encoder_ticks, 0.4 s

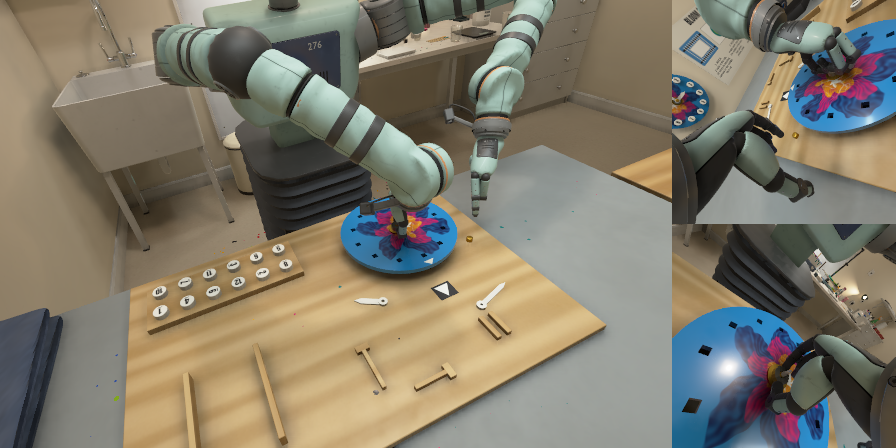R joints 113 14 -124 59 -35 85 31, 461 41 39, 0 0 -100, -92 39 0, 10, tips 14 23 91, 15 55 92, 6 37 62. L joints 101 77 -109 120 69 -31 51, 490 192 68, 0 0 -100, -77 64 0, 48, tips 13 2 103, 12 -80 105, 5 -37 62. Torso joints 200. Base. Camera 915 -239 480, -74 25 -62, 40 91 -10
3329,2205,640,2720,1645,3017,2403,10,14,23,91,15,55,92,6,37,62,3199,2926,809,3413,2834,1691,2628,48,13,2,103,12,-80,105,5,-37,62,200,0,0,2048

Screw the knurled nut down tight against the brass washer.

3364,2353,638,2992,1871,2524,2887,0,15,27,88,16,48,88,6,37,59,3199,2927,809,3413,2834,1691,2628,48,13,2,104,13,-80,105,5,-36,62,200,0,0,2048
